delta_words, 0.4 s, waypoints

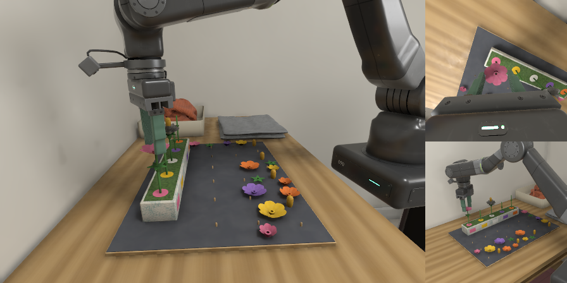R -116 142 415, 0 100 0, -52 0 85, 51. Camera 309, -1 33 95, 100 3 0

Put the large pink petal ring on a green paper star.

R down 12 close 1
